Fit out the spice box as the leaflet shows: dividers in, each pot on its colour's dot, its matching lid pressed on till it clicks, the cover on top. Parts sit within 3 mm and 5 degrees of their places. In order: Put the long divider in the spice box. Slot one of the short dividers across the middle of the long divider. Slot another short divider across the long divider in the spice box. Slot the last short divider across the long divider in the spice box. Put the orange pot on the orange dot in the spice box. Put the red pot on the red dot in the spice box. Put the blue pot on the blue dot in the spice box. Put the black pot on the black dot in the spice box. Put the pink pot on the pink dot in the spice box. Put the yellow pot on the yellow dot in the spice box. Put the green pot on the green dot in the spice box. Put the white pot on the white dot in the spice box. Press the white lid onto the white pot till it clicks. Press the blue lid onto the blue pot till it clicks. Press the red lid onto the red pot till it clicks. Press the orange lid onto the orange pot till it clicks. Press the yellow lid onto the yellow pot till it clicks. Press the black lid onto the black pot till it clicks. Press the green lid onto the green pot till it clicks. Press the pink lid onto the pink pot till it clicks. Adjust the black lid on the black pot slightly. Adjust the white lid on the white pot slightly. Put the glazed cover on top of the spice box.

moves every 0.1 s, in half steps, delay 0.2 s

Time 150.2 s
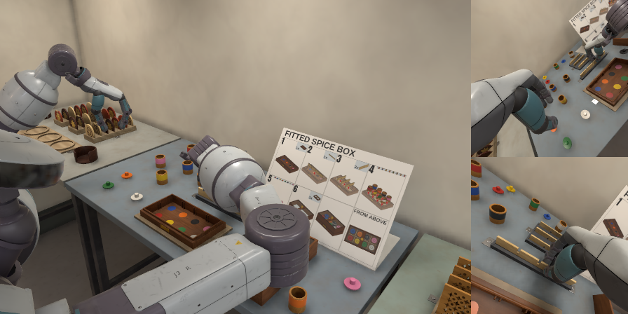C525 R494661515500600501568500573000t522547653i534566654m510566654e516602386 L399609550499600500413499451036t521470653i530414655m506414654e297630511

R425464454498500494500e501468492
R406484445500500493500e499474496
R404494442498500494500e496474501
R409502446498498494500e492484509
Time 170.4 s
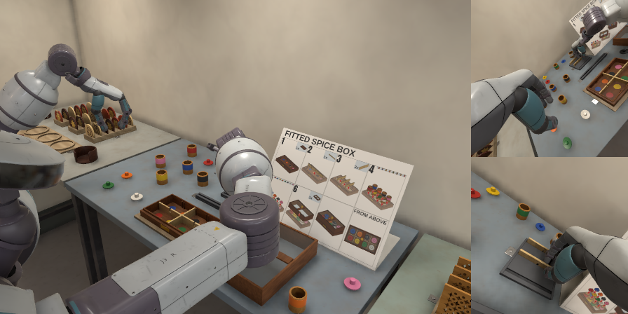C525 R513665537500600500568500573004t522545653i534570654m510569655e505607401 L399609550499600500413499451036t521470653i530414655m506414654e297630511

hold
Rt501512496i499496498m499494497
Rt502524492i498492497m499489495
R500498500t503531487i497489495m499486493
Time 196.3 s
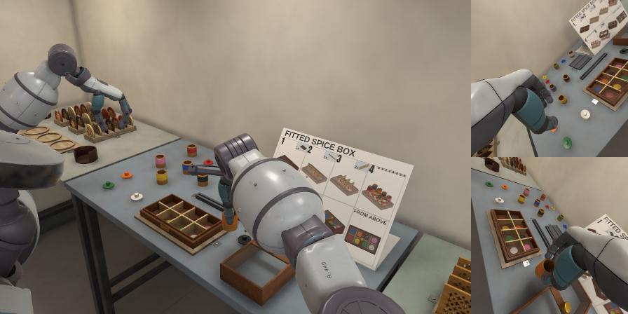C525 R491639468499600500506500600034t522532653i533587655m509585654e533601339 L399609550499600500413499451036t521470653i530414655m506414654e297629511

R425500594500492500500e472496609
R425502594503492500500e466496605
R424506592503492500500t500508499e463496600
R426508591503494500500e457498600
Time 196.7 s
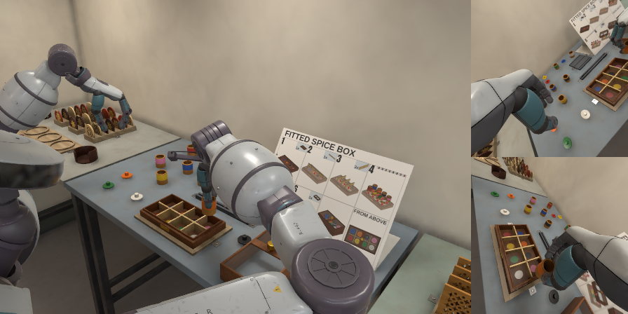C525 R476639487499600499500501600034t522532653i533587655m509585654e528599361 L399609550499600500413499451036t521470653i530414655m506414654e297630511

R431516584502494499500
R439522576
R458530554
R478530531
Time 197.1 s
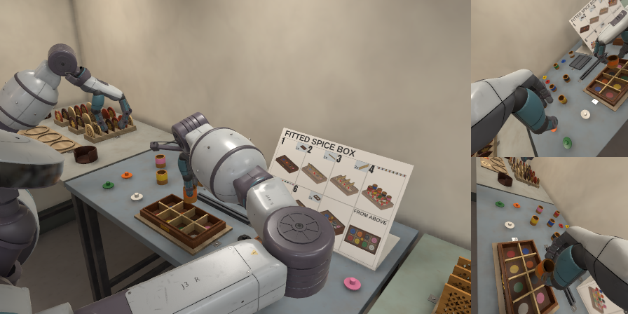C525 R461641504500600500496500600034t522531653i533587655m509585654e519600381 L399609550499600500413499451036t521470653i530414655m506414654e297629511

R494518512503500500500
R498506501
hold
hold
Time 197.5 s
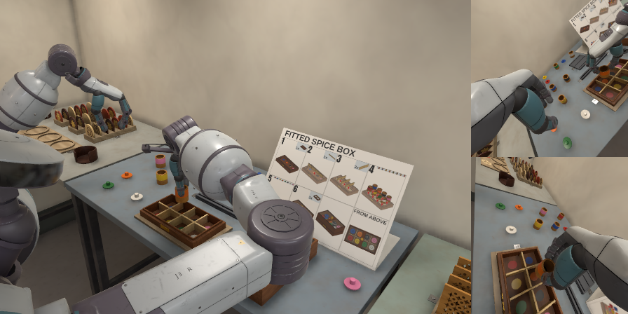C525 R457646511500600500496500600034t522531653i533587655m509585654e516603385 L399609550499600500413499451036t521470653i530414655m506414654e297630511

R500514500
R500530500e502510499
R499550498502500499500e505520494
R499556498e505526494
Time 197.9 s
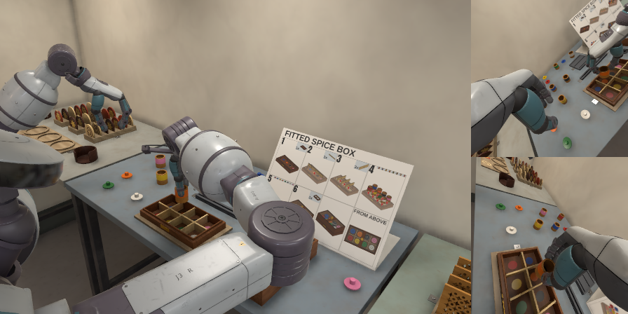C525 R456648510500600501496499600034t522531653i533587655m509585654e517604385 L399609550499600500413499451036t521470653i530414655m506414654e296630511

R499550498502500499500
R500534500
R500522500
R500514500
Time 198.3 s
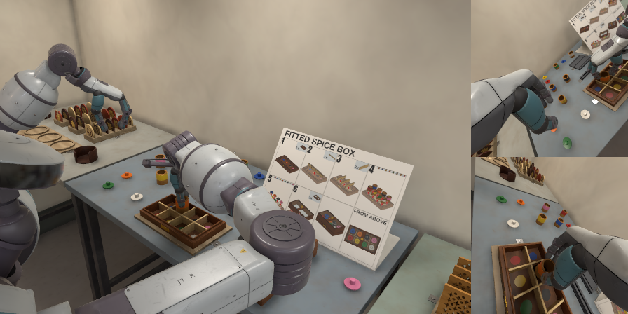C525 R456657510500600502496498600034t522531653i533587655m509585654e517609384 L399609550499600500413499451036t521470653i530414655m506414654e297630511

R500506500
hold
hold
R500500500500498500500t500507499i500497499m500496499
